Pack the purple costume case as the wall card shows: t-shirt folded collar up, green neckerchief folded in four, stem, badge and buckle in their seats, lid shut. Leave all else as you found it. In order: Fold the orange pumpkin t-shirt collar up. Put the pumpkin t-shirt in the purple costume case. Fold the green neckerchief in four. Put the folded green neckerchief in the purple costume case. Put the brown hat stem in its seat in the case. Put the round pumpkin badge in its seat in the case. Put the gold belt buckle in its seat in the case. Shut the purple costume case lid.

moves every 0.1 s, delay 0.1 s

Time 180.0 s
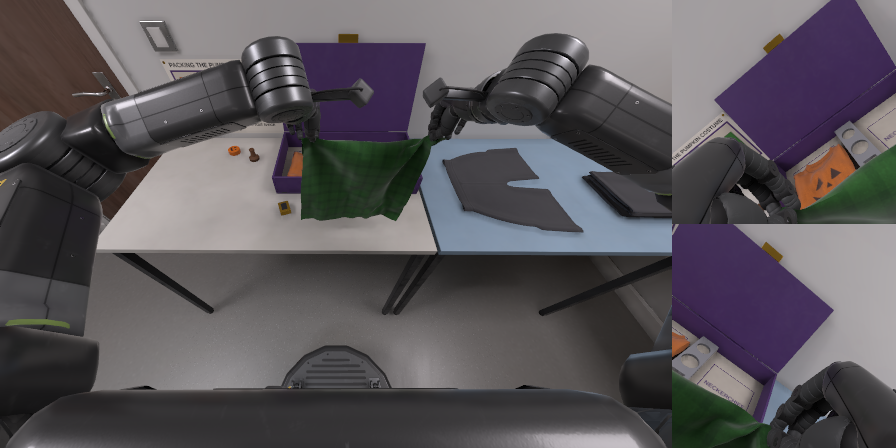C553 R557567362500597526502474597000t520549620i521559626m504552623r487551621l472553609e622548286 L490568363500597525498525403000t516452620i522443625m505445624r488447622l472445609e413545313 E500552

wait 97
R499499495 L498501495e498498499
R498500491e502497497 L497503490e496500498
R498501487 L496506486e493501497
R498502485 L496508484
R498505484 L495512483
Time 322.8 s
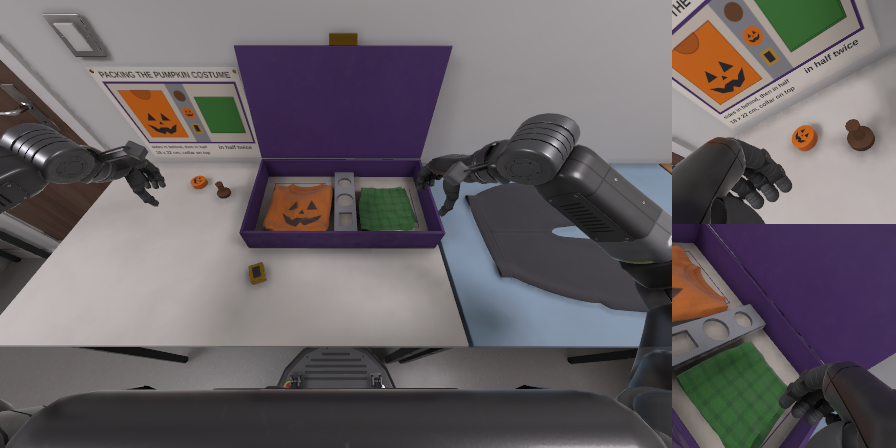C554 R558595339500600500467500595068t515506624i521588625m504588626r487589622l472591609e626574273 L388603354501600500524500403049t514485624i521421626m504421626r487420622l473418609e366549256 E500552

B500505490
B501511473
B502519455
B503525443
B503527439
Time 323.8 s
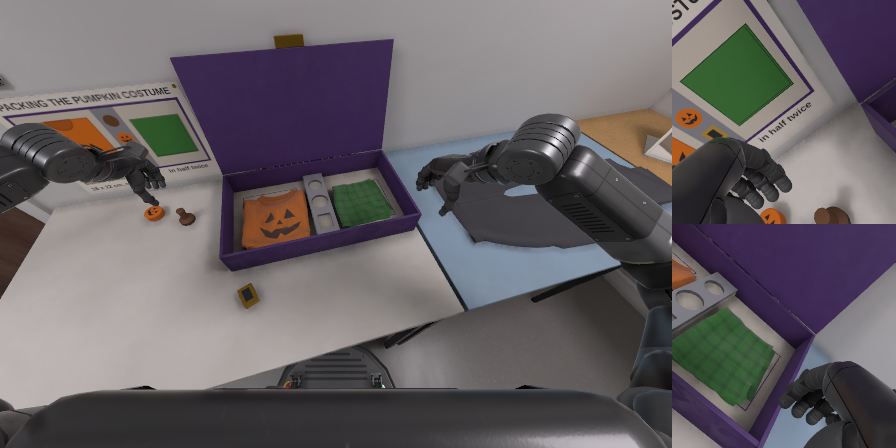C554 R559595339500600500467500595068t515506624i521588625m504588626r487589622l472591609e627574272 L389604354501600500524500403049t514485624i521421626m504421626r487420622l473418609e367549256 E500552

hold
hold
hold
R500499500 L498504501501500500500
L499508503502500501500l500501500
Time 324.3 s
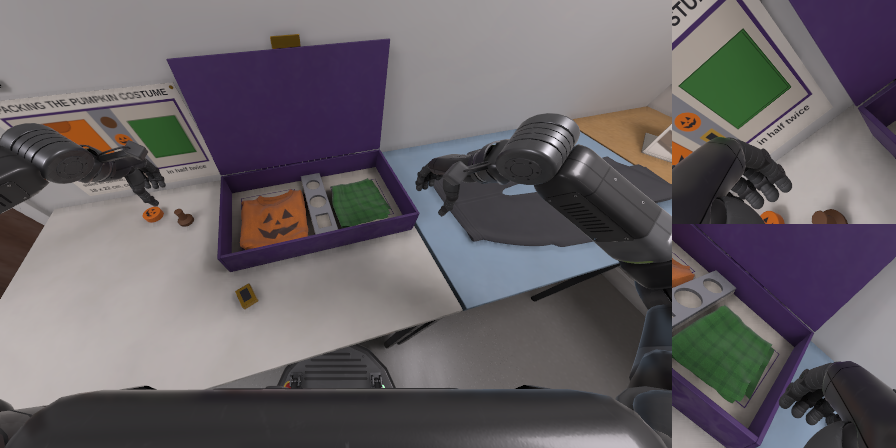C554 R558595339500600500467500595068t515506624i521588625m504588626r487589622l472591609e626574273 L388604354501600501524500403049t514485624i521421626m504421626r487420622l473418609e366549256 E500552

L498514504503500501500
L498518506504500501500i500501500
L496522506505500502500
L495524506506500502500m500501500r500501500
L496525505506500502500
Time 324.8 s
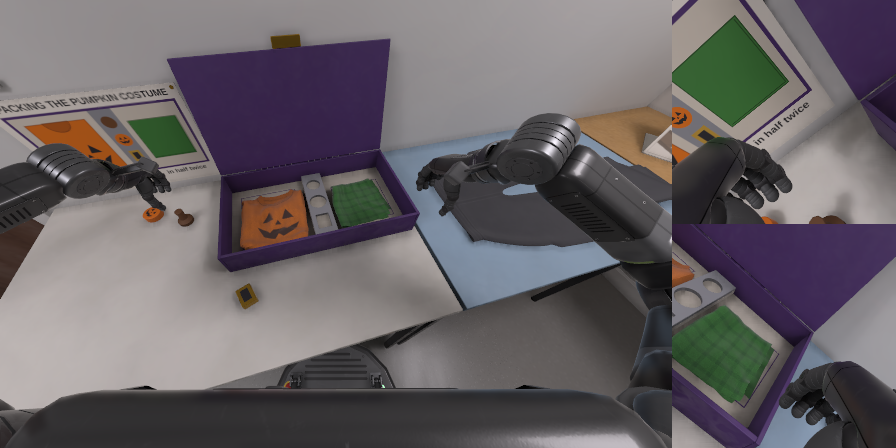C554 R559595339500600500467500595068t515506624i521588625m504588626r487589622l472591609e626574273 L386613357498600507524508403049t514485624i521422626m504421626r487420622l473419609e366551257 E500552

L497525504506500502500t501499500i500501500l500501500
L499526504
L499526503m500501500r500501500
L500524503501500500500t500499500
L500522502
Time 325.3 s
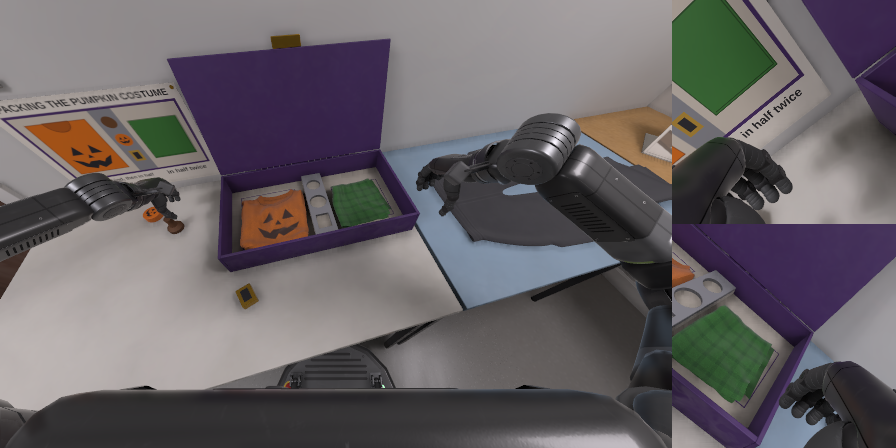C554 R559595339500600500467500595068t515506624i521588625m504588626r487589622l472591609e626574273 L385626359497599513524513404047t515484624i521422626m504422626r487422622l472420609e367554260 E500552

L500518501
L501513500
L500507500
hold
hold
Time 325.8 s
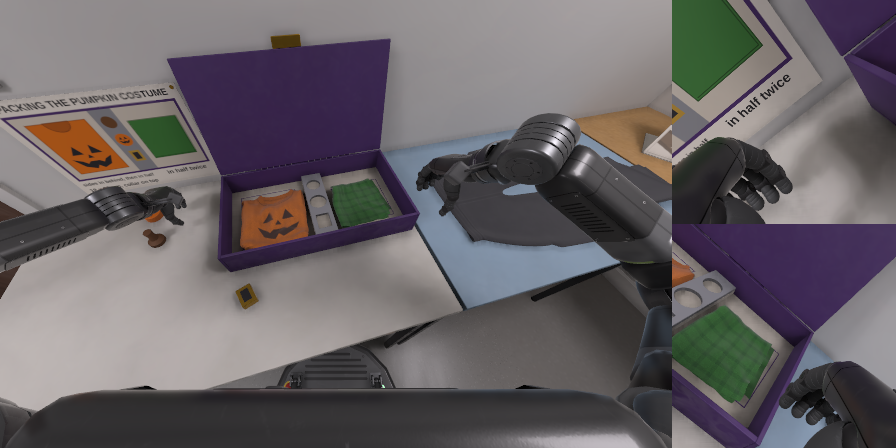C554 R559595339500600500467500595068t515506624i521588625m504588626r487589622l472591609e626574273 L385633360497599513524514404046t515484625i521422626m504422626r487422622l472420609e368556262 E500552

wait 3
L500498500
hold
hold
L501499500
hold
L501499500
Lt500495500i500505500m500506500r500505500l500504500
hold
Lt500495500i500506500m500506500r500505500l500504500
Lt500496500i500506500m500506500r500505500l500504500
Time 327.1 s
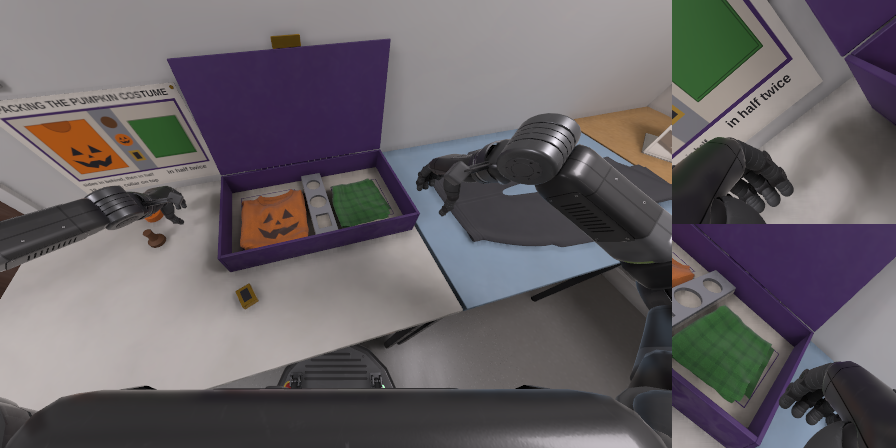C554 R559595339500600500467500595068t515506624i521588625m504588626r487589622l472591609e626574273 L385632360497599513524514404037t515480625i521427626m504428626r487426622l472423609e368556262 E500552

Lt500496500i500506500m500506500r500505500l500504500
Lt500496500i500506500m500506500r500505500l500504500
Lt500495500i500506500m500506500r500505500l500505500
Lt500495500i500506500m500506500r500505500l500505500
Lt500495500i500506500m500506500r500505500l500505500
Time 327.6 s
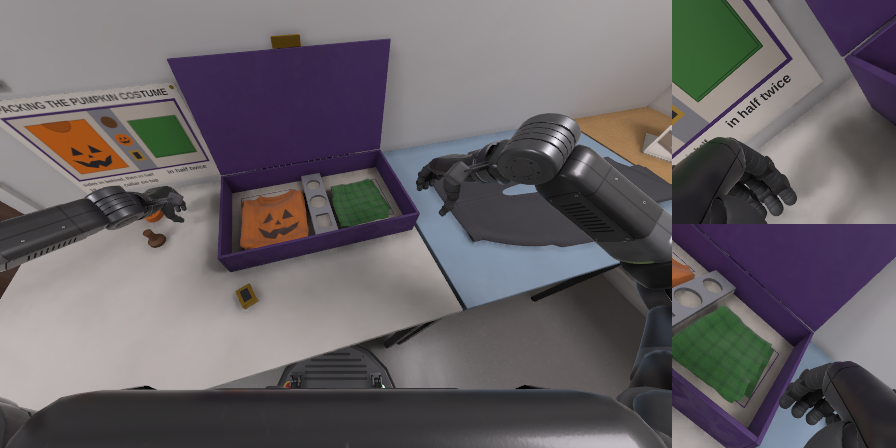C554 R559595339500600500467500595068t515506624i521588625m504588626r487589622l472591609e626574273 L385632360497599513524514404022t515474625i521436626m504437626r487434622l472430609e368556262 E500552

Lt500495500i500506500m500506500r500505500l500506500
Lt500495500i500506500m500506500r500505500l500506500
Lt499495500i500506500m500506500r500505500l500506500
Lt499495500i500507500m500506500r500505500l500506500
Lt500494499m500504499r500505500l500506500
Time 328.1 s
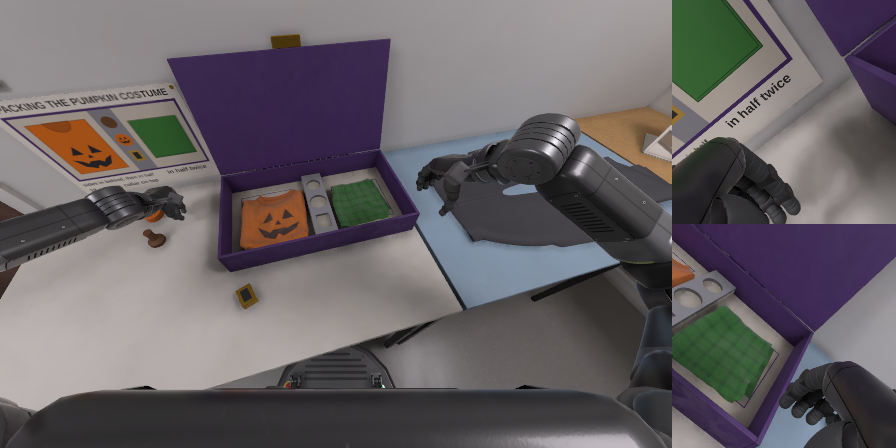C554 R559595339500600500467500595068t515506624i521588625m504588626r487589622l472591609e626574273 L385632360497599513524514404005t515466625i521446626m504447626r487442622l472439610e368556262 E500552

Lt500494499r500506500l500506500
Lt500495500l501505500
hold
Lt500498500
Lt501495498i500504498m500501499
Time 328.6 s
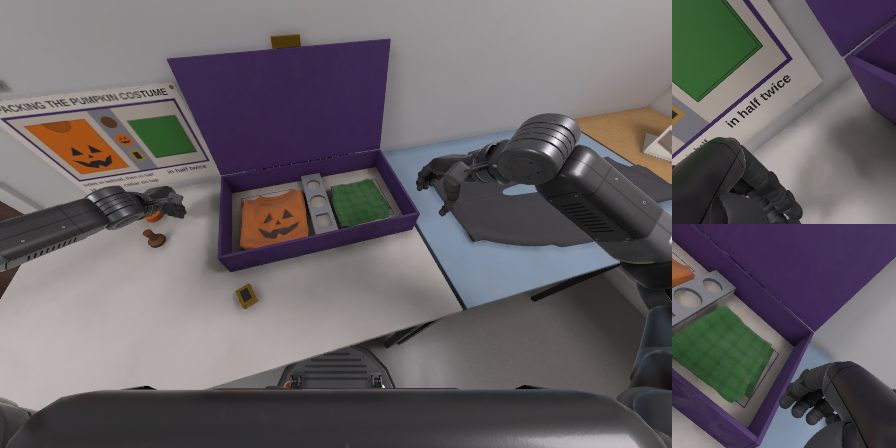C554 R559595339500600500467500595068t515506624i521588625m504588626r487589622l472591609e626574273 L385632360497599513524514404000t515460625i521449626m504450625r487449622l473447610e368556262 E500552

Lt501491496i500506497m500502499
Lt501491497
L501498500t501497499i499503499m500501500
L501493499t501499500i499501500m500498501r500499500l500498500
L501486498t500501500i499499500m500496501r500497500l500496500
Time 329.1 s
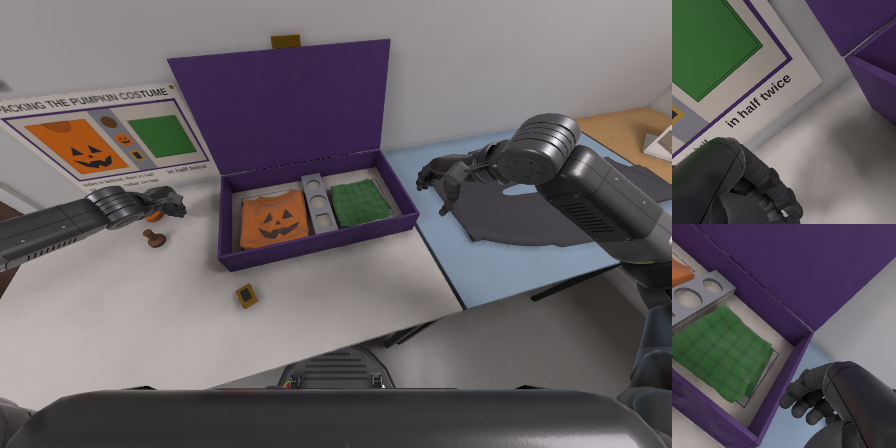C554 R559595339500600500467500595068t515506624i521588625m504588626r487589622l472591609e626574273 L385632360497599513524514404000t515458624i521448626m504450625r487449622l473447610e368556262 E500552

L500479496500499500500t500508500i500488501m500490500r500492500l500493500
L499476495t500503500i500497499m500496500r500497500l500497500
L499478493t500506500i500494499m500493500r500493500l500494500
L498483491i500499499m500497500r500497500l500496500
L495487488t500508500i500492500m500492500r500492500l500493500
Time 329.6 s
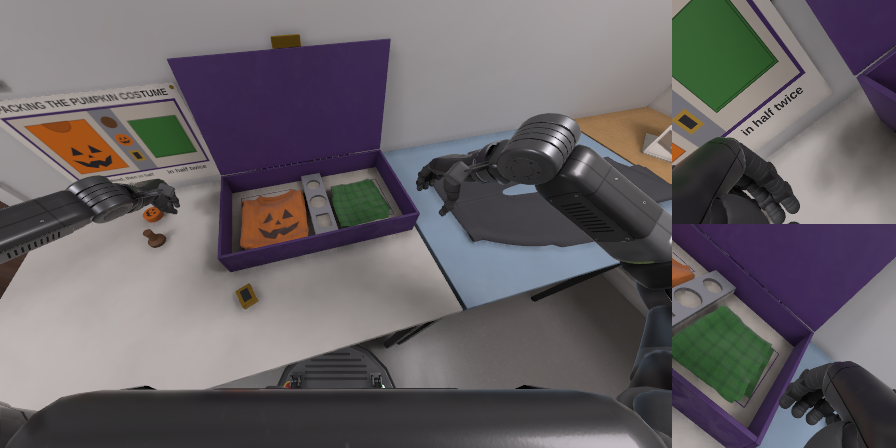C554 R559595339500600500467500595068t515506624i521588625m504588626r487589622l472591609e626574273 L385623358497599513525514404008t515465624i521442625m504441625r487441622l473439610e366554257 E500552

L491491485t500503500i500497500m500497500r500497500l500497500
L487493481t500507500i500493500m500493500r500493500l500493500
L483495479501500500500t500503500i500497500m500497500r500497500l500496500
L481496477t500508500i500492500m500493500r500492500l500492500
L480497477t500503500i500497500m500498500r500497500l500497500
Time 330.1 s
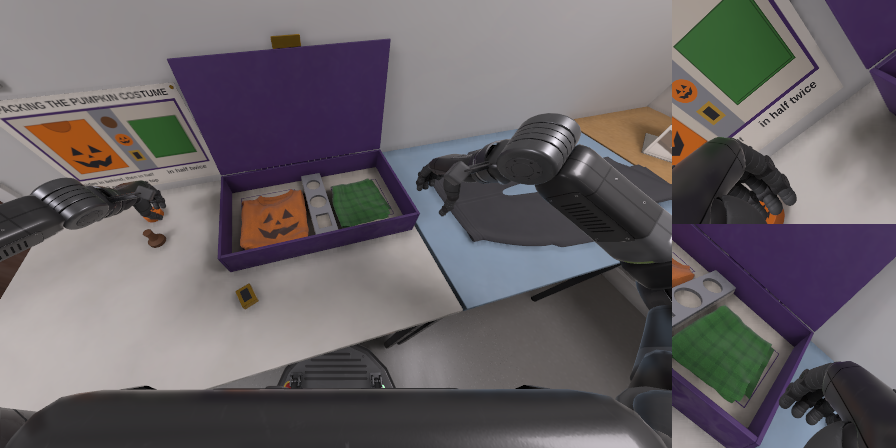C554 R559595339500600500467500595068t515506624i521588625m504588626r487589622l472591609e626574273 L379619350497599514525514404024t515472624i521434625m504433625r487433622l473431610e364552246 E500552

L483497480t500507500i500493500m500493500r500493500l500493500
L486498485t500508500i500493500m500492500r500493500l500493500
L492499491
hold
hold
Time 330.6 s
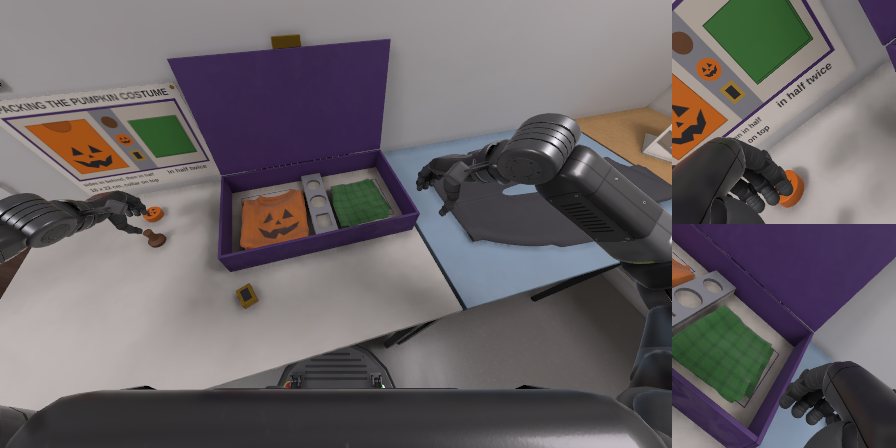C554 R559595339500600500467500595068t515506624i521588625m504588626r487589622l472591609e626574273 L372619342497599514525515404044t514483624i521424625m504423625r487423622l473421610e364550239 E500552

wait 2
Lt501501501i500498501
Lt500507502i501491502m501496501r500506498l500501500
Lt500517501i501483501m501486501r501523487l502516497
Lt500523499i502477499m502477501r502533467l505532483
Lt501521497m502477499r502527453l506536462
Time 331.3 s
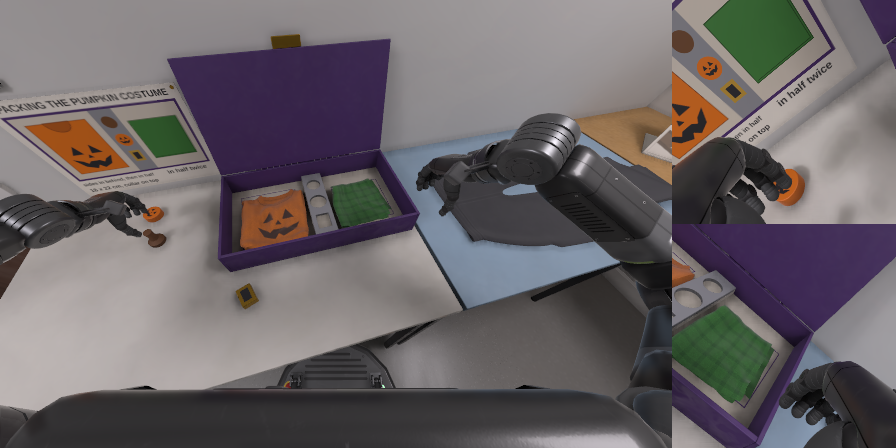C554 R559595339500600500467500595068t515506624i521588625m504588626r487589622l472591609e626574273 L372619342497599514525514404069t515495626i522409627m504413626r488440613l474433608e364550239 E500552

Li502490498r502513464l504521458
Li501496499r501503484l501506473
Ll500500488
Lm500499500r500500498
Lr500499495l500499497
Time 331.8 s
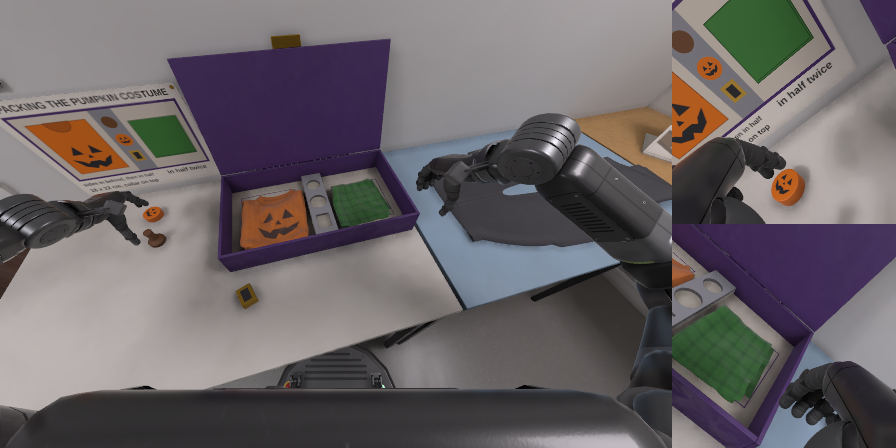C554 R559595339500600500467500595068t515506624i521588625m504588626r487589622l472591609e626574273 L372619342497599514525514404096t515512623i524394624m506394625r490461571l479462562e364550239 E500552

Lr500500498
Lr500500498
Lr500500499
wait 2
L500501500499500500500t500495501i500504501m500501500
L500503499498500500500t500492502i500508501m500507500
L500506499498500500500t500491501i500507501m500511500
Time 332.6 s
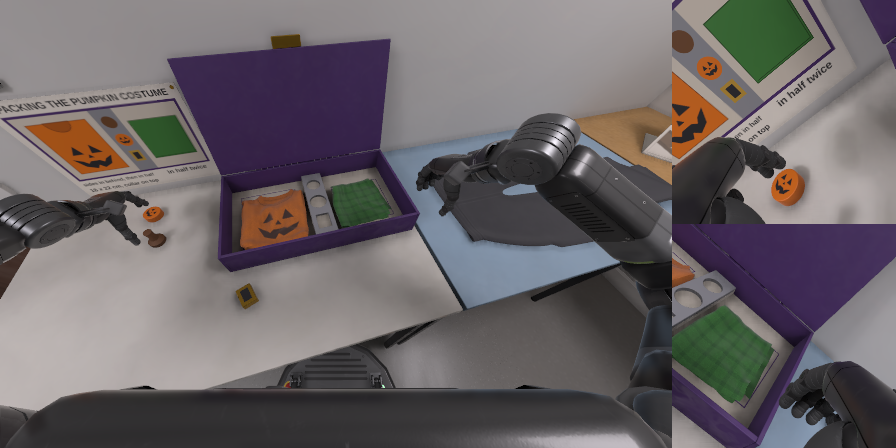C554 R559595339500600500467500595068t515506624i521588625m504588626r487589622l472591609e626574273 L371619342497599513525514404096t516509623i524397625m506394625r490460566l479461560e364551239 E500552

L500508498498500499500t499491501i500507500m500512500
L499510498497500499500t500495500m500510500
L499511498496500499500t500494500i500506500
L499512499496500500500t500490500i500509500m500505500
L500512500497500500500t500488500i500512500m500507500
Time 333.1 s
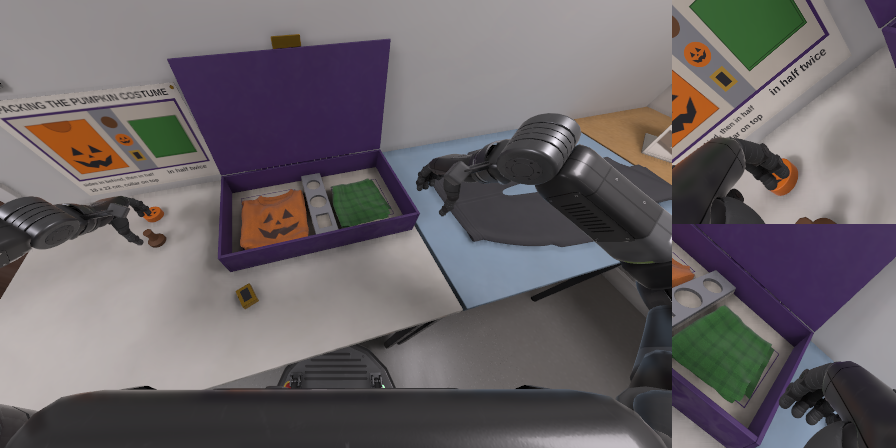C554 R559595339500600500467500595068t515506624i521588625m504588626r487589622l472591609e626574273 L371624341498600508525509404073t515498624i524408625m506410625r490460566l479461560e364551242 E500552

L500511500t500494500i500505500m500502500
L501511500t500497500m500504500r500499499l500500499
L501511500i500502500r500499500l501500500
L501510500t500497500i500507500m500508500
L500507500t500496500i500506500m500505500
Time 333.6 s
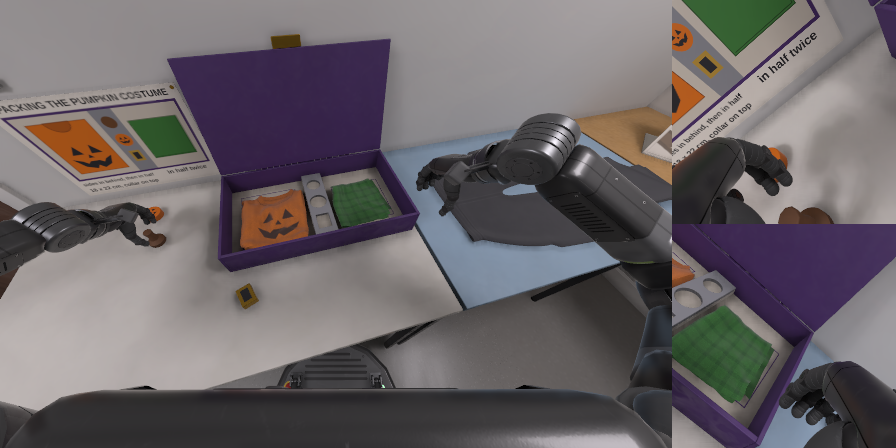C554 R559595339500600500467500595068t515506624i521588625m504588626r487589622l472591609e626574273 L371630341498600506525507403056t515489625i524417626m506417625r490459566l479461559e364552244 E500552

L501505500t500496500i500505500m500505500
L501502500t500496500i500504500m500505500
Lt500496500
Lt500499500i500501500m500501500
Lt500495499i500504499m500503499r500500499l500500499
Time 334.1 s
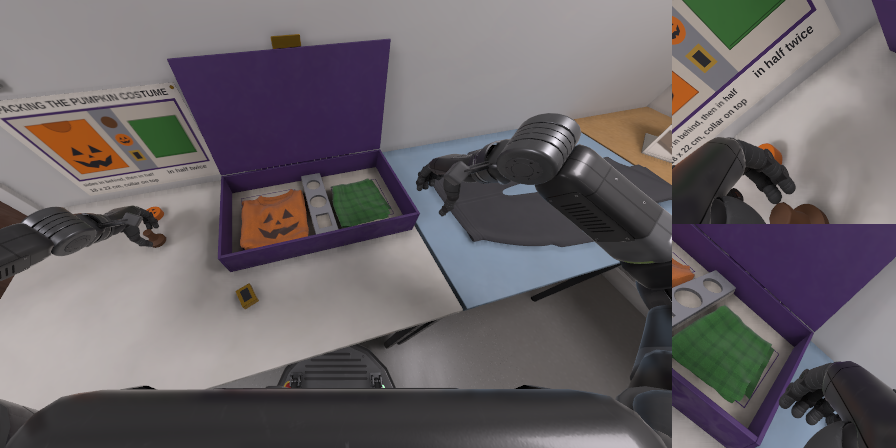C554 R559595339500600500467500595068t515506624i521588625m504588626r487589622l472591609e626574273 L371633341498600506525507403042t515482624i524425626m506425625r490459566l479461560e364552245 E500552

Lt500498500i500501500m500501500r500501500l500501500
Lt500496500i500505500m500505500
Lt500496500
Lt500496500i500505500m500505500
Lt500496500i500505500m500505500
Lt500496500i500505500m500505500
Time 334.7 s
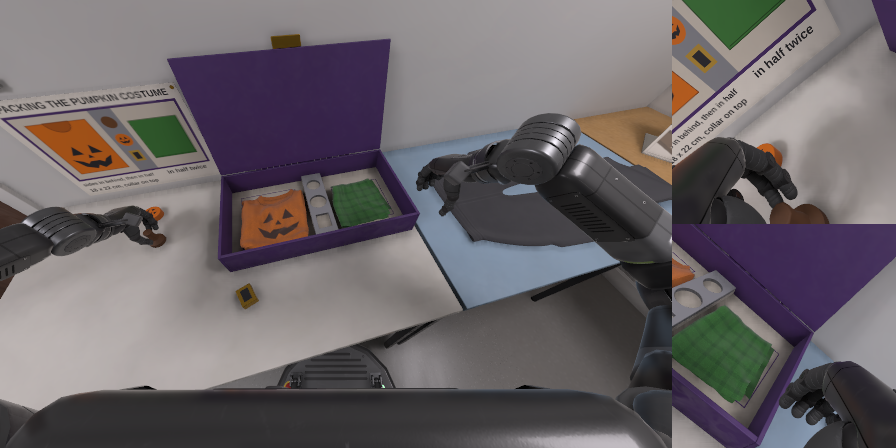C554 R559595339500600500467500595068t515506624i521588625m504588626r487589622l472591609e626574273 L371632341498600506525507403030t515476624i524432625m506431625r490460566l479461560e364552245 E500552

Lt500496500i500505500m500505500
Lt500496500i500505500m500505500
Lt499496500i500505500m500505500
Lt499496500i500505500m500505500
Lt500496500i500505500m500505500
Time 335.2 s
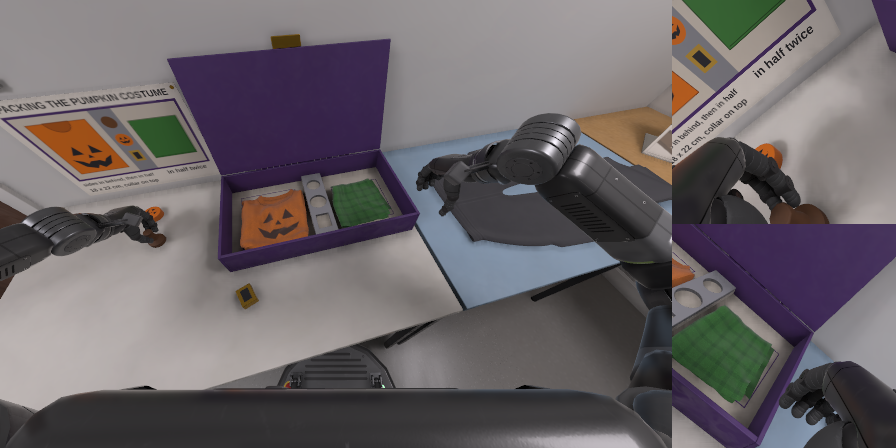C554 R559595339500600500467500595068t515506624i521588625m504588626r487589622l472591609e626574273 L371632341498600506525507403016t515471624i524440625m506439625r490460566l479461560e364552245 E500552

Lt500501500i500505500m501500500
Lt500498499i500501499m500501499
Lt500493498i499502499m500503498r500499498l500499499
Li499501499m500503499r500500497l500500498
Lt501494499r500500497l500500497
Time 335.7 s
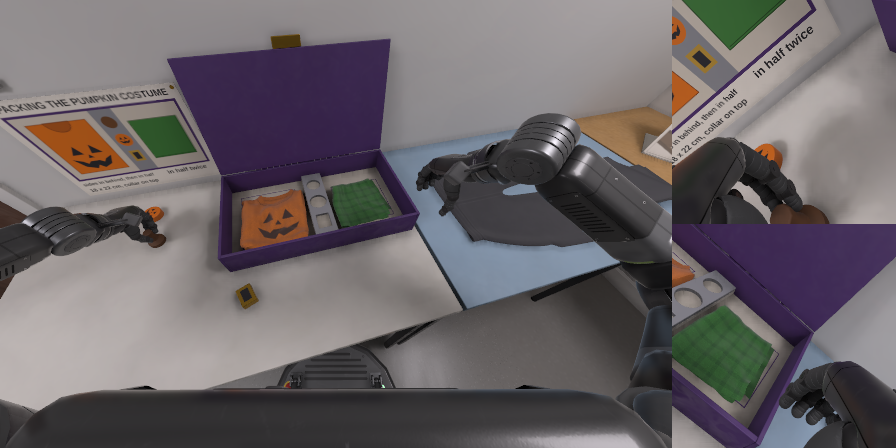C554 R559595339500600500467500595068t515506624i521588625m504588626r487589622l472591609e626574273 L371632341498600506525507403013t515470624i524442625m506441625r490460565l479461559e364552245 E500552

Lr500500497
Ll500499498
Lr500499498
hold
hold
L501493500
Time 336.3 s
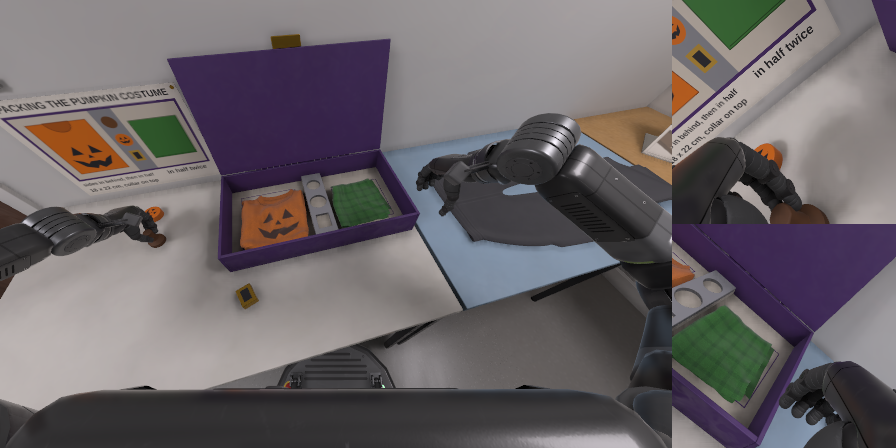C554 R559595339500600500467500595068t515506624i521588625m504588626r487589622l472591609e626574273 L371632341498600506525507403013t515469624i524442625m507441625r490459561l479460556e364552245 E500552

L501485500
L501476500
L502471499501501499500
L506467501
L511464503500500500500
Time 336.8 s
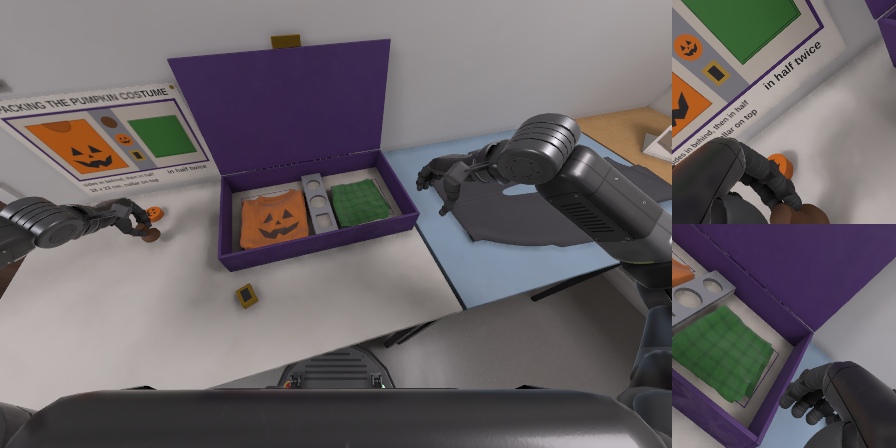C554 R559595339500600500467500595068t515506624i521588625m504588626r487589622l472591609e626574273 L371622341499600507524507403013t515469624i524442625m507441625r490459561l479460556e364551241 E500552

L519463506
L525465508
L531468510
L533473511
L532482511
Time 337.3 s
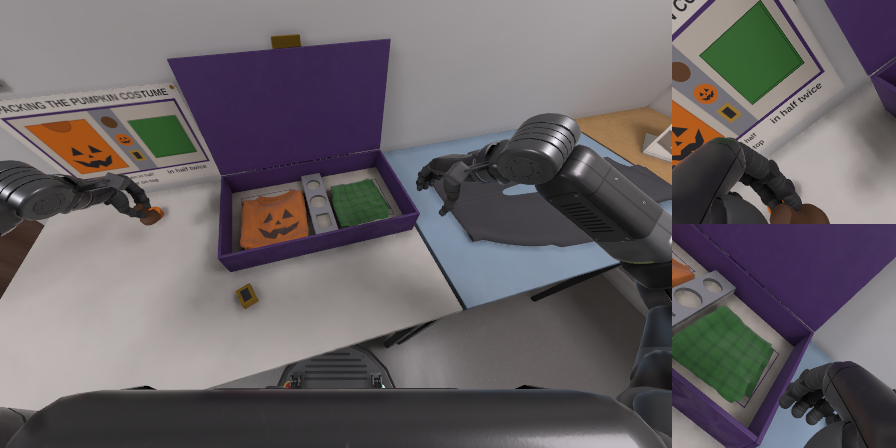C554 R559595339500600500467500595068t515506624i521588625m504588626r487589622l472591609e626574273 L383606345498600507525507403013t515469624i524442625m507441625r490459561l479460556e364550244 E500552

L532490511
L531496511e502498523
L532498512e503497525
L533498512
L535500512
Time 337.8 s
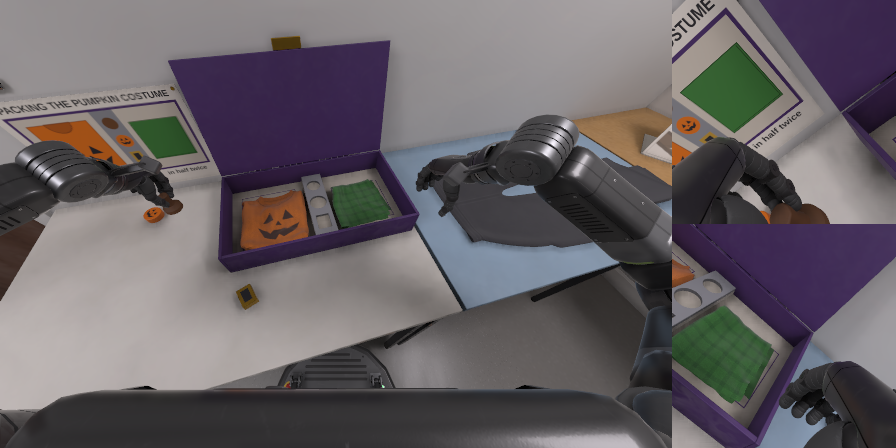C554 R559595339500600500467501595068t515506624i521588625m504588626r487589622l472591609e626574273 L399604351498600507525507403013t515469624i524442625m507441625r490459561l479460556e366550255 E500552

L535499512
L536499513
L536499514
L538499514e513497534
L538499514
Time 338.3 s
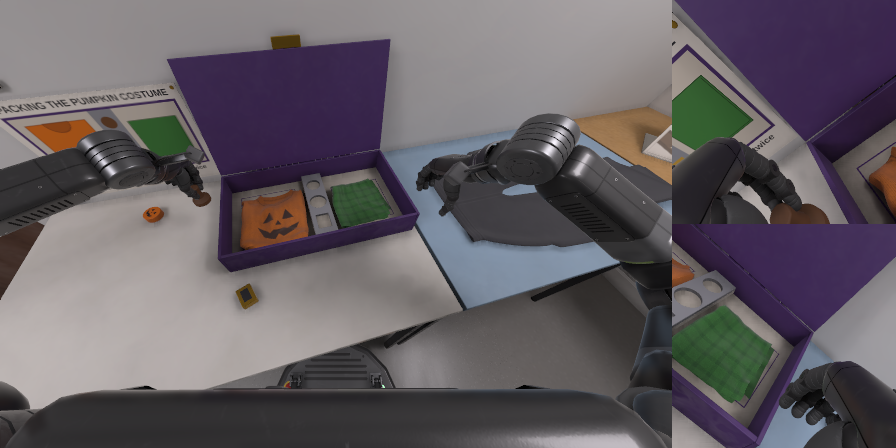C554 R559595339500600500467500595068t515506624i521588625m504588626r487589622l472591609e626574273 L416604357498600507525507403013t515469624i524442625m507441625r490459561l479460556e371550270 E500552

L538498514t499495499l500500499
R500499499 L539498515
L538499515
L538499515
L537499514
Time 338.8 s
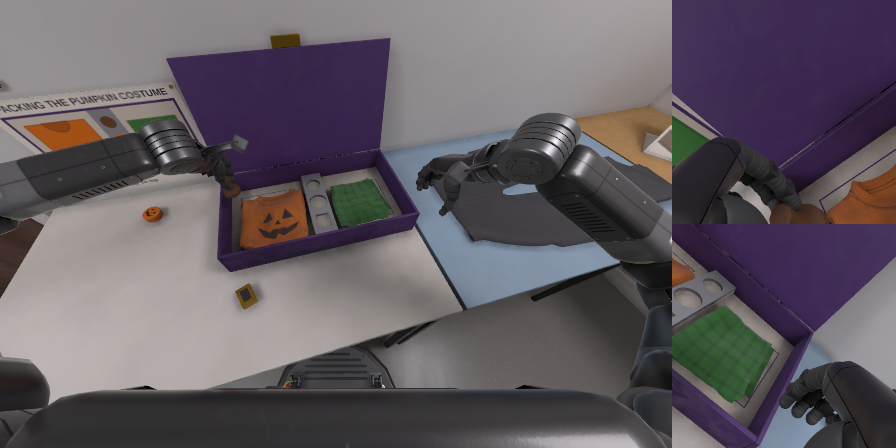C554 R558595339500600500467500595068t515506624i521588625m504588626r487589622l472591609e626574272 L435603364498600507525507403013t515470624i524442625m507441626r490459561l478460555e380550286 E500552

L537499514
L536499515e527498529
L535499515e527497527
L534498515e526498524
L533501514t501495499m499504499e526502522
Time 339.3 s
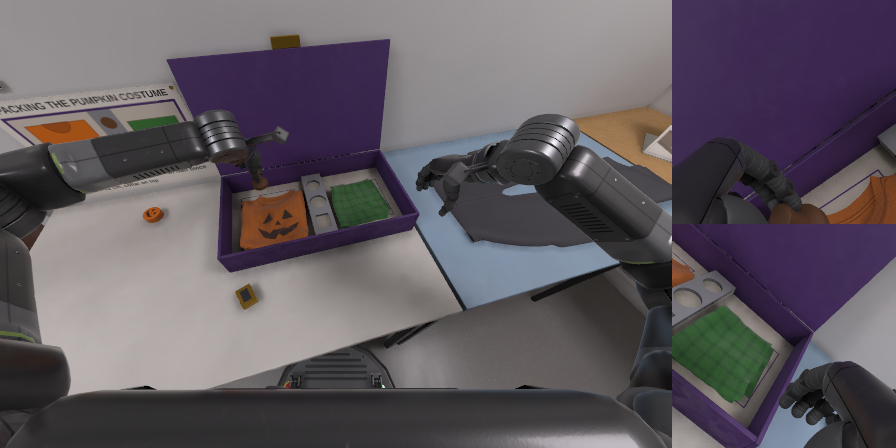C554 R558595339500600500467501595068t515506624i521588625m504588626r487589622l472591609e626574272 L452604371498600507525507403013t515470624i524442625m507441626r490459561l478460555e393550300 E500552

L533503514r499499499e529503522
L532507514t501494499e529504520
L531510515
L530514516
L529516516t500494498l501499499
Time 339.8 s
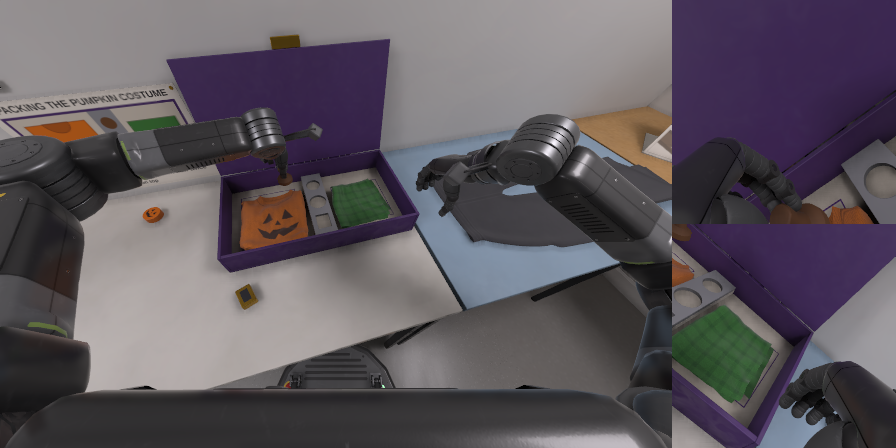C554 R558595339500600500467500595068t515506624i521588625m504588626r487589622l472591609e626574272 L468608379498600507525507403013t515469625i524442625m506441626r490458560l478460555e408553310 E500552

L527517515
L524515514m500503498r500500499
L520513511
L515510508
L508505504
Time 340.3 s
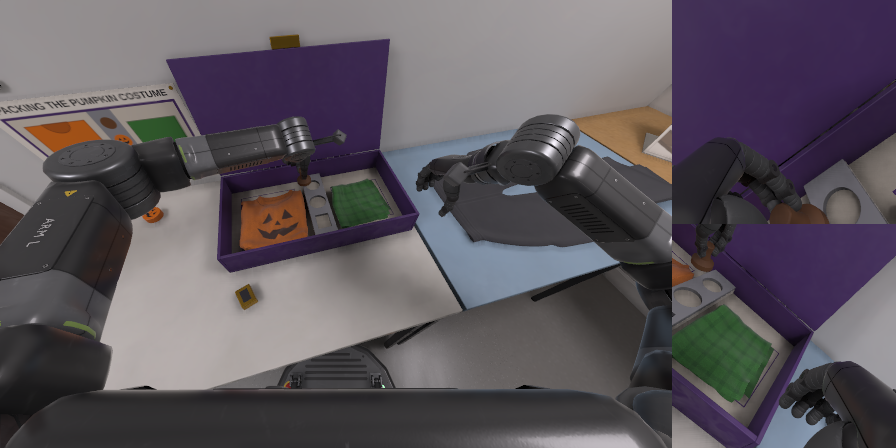C554 R558596339500600500467500595068t515506624i521588625m504588626r487589622l472591609e625574272 L479616385498600507525507403013t515469624i524442625m506441625r490458559l479459554e420558314 E500552

hold
hold
hold
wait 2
L498499498
hold
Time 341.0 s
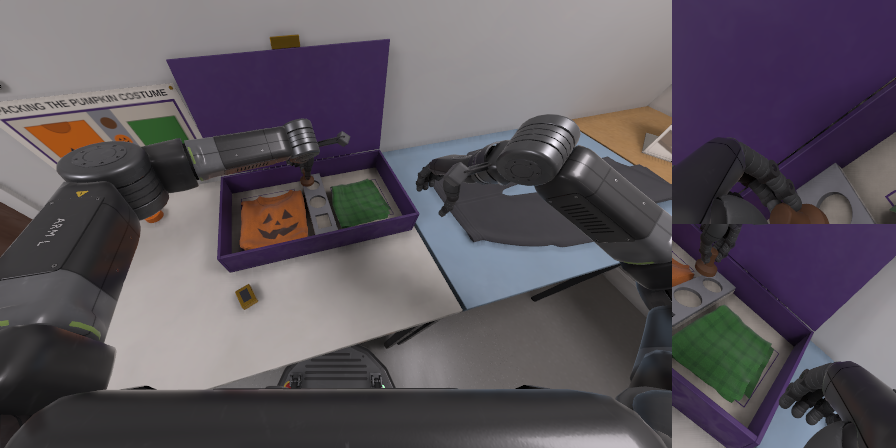C554 R558595339500600500467500595068t515506624i521588625m504588626r487589622l472591609e626574272 L480616386498600507524507403013t515469624i524442625m506441625r490458559l479459554e421558315 E500552

hold
hold
L500500502t499494499
L501501504
L503502506e508499503
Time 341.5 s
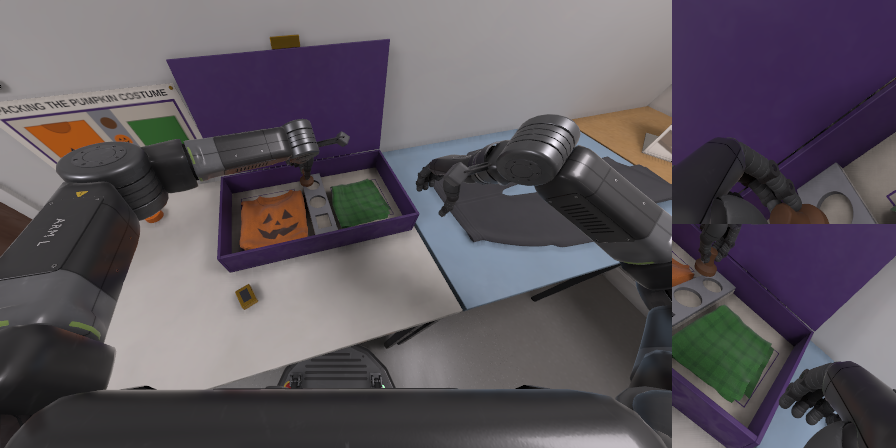C554 R558595339500600500467500595068t515506624i521588625m504588626r487589622l472591609e626574272 L480617387498600507525507403013t515469624i524442625m506441625r490458559l479459554e422558315 E500552

L503503507e509499503
L504505508
L504507508500500499500
L503508507
L502508506
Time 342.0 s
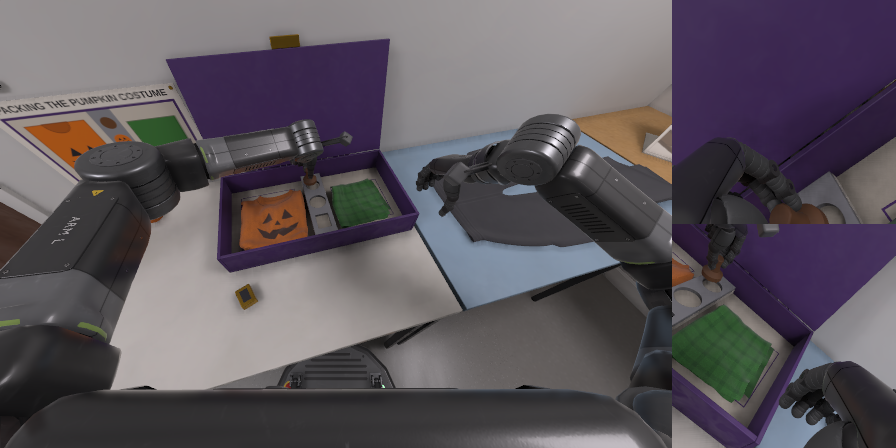C554 R558595339500600500467500595068t515506624i521588625m504588626r487589622l472591609e625574272 L482620391498600506525507403013t515469625i524442625m506441625r490458559l479459554e426559316 E500552

L502508504
L501508502
L500507501
L500505501
L499503501
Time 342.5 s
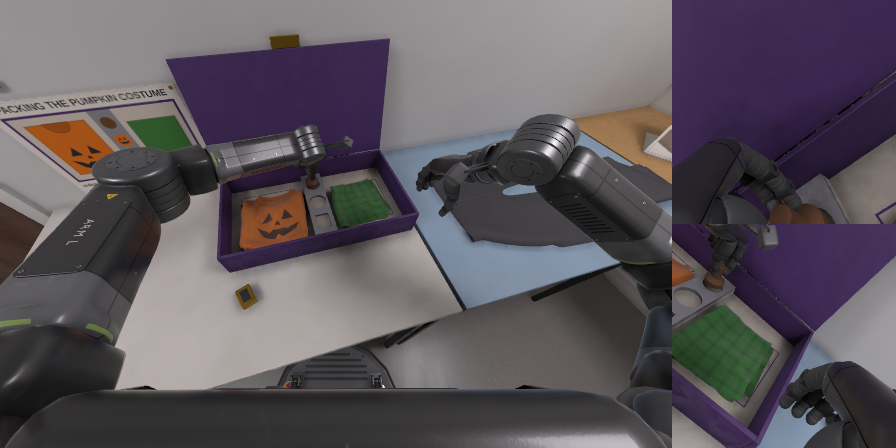C554 R558595339500600500467500595068t515506624i521588625m504588626r487589622l472591609e625574272 L483624392499600507525507403013t515469625i524442625m506441625r490458559l479459554e429562316 E500552

hold
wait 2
L499499498
L500500497
L500501497
L500502498
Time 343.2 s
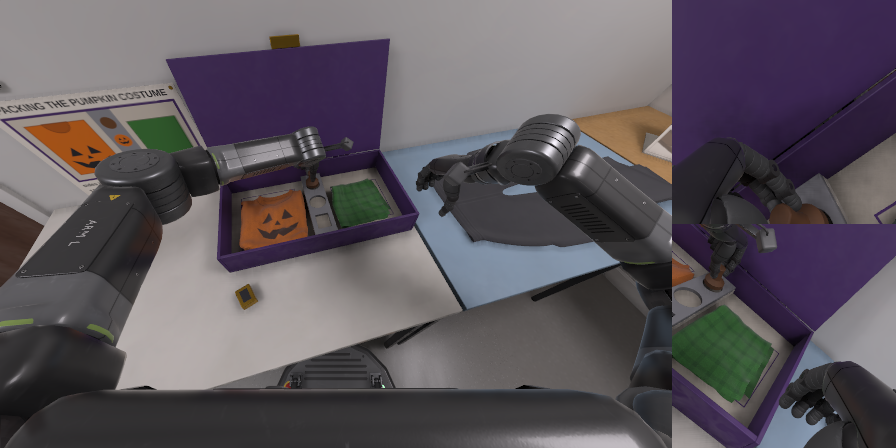C554 R558595339500600500467500595068t515506624i521588625m504588626r487589622l472591609e625574272 L484625392499600507525507403013t515469625i524442625m506441625r490458559l479459554e429562316 E500552

L500503499
L500503499
L499503499
L499502499
L499502499
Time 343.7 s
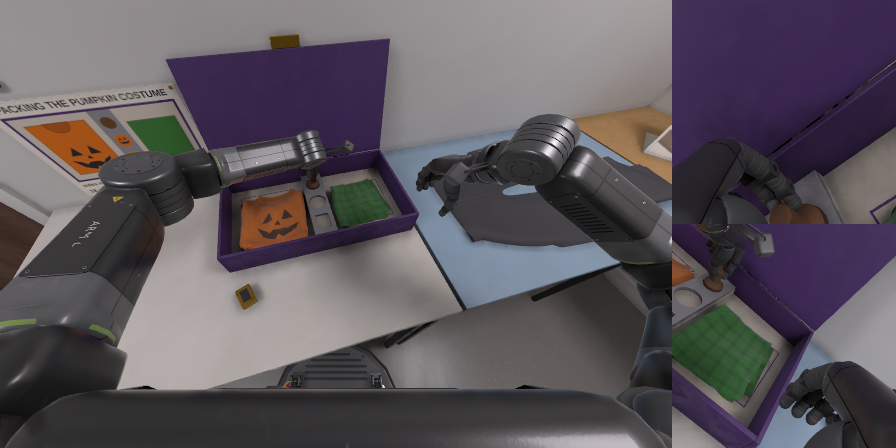C554 R558595339500600500467500595068t515506624i521588625m504588626r487589622l472591609e625574272 L484627392499600507525507403013t515469625i524442625m506441625r490458559l479459554e429564316 E500552

L499502499
hold
L499501499
L499501499
L499502499
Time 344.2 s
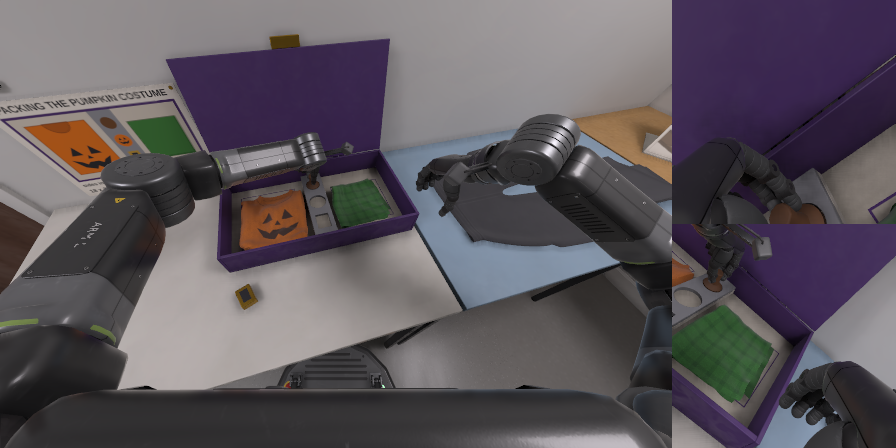C554 R558595339500600500467500595068t515506624i521588625m504588626r487589622l472591609e625574272 L484628392499600507525507403013t515469625i524442625m506441625r490458559l479459554e429564316 E500552

L499499499
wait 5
Lt500496499m500502500
Lt500499500i500501500m500501500
Lt500501500i500499500m500499500
Lt500501500i500498500
Lt500502500i500498500m500498500
Lt500503500i500497500m500497500
Lt500506500i500492500m500493500r500500501l500500501
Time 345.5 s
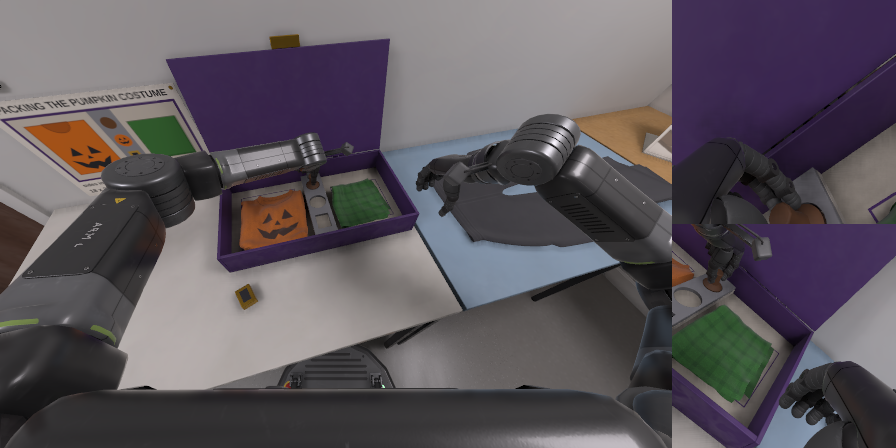C554 R558595339500600500467500595068t515506624i521588625m504588626r487589622l472591609e625574272 L484628392499600507525507403017t514471625i524440626m506439626r490458559l479459554e429564316 E500552

Li500491500m500493500r500500502l500502503
Lt501502500i500494500r500499503
Lr500500503l501502503
Ll501500502
Lr500500502
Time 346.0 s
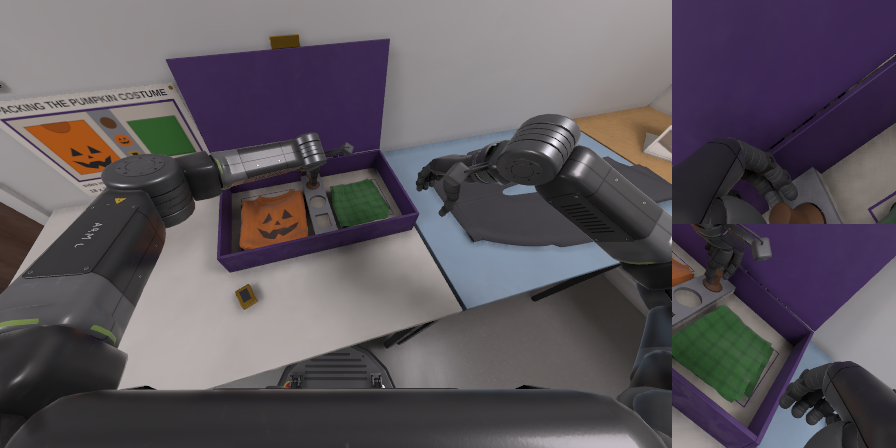C554 R558595339500600500467500595068t515506624i521588625m504588626r487589622l472591609e625574272 L484628392499600507525507403030t515476625i524431626m506431626r490458564l479461558e429564316 E500552

Lr500500502l500500501
Ll500500501
Lr500501501l500500501
hold
Lr500501501
hold
L500494499i500499500m500499500
L500486499500501500500i500501500m501500500
L499476499t500501500i500499500m500498500
L498471498t500499500i500501500m500500499
